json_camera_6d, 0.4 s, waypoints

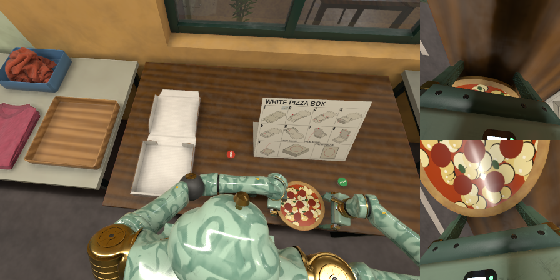R 469 298 922, -23 37 90, 23 -87 42, 110. L 281 258 948, 27 46 84, 22 -88 42, 110. Base. Camera 997, -3 -43 -90
{"right": {"position": [0.469, 0.298, 0.922], "rotation": [-0.945, -0.307, -0.114, 0.233, -0.875, 0.424], "gripper": 0.110}, "left": {"position": [0.281, 0.258, 0.948], "rotation": [-0.938, -0.073, 0.339, 0.219, -0.883, 0.416], "gripper": 0.110}, "base": [0.000, 0.000, 0.000]}

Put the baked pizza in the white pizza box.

{"right": {"position": [0.458, 0.296, 0.925], "rotation": [-0.947, -0.300, -0.117, 0.226, -0.878, 0.423], "gripper": 0.110}, "left": {"position": [0.291, 0.261, 0.948], "rotation": [-0.937, -0.065, 0.343, 0.212, -0.887, 0.411], "gripper": 0.110}, "base": [0.000, 0.000, 0.000]}
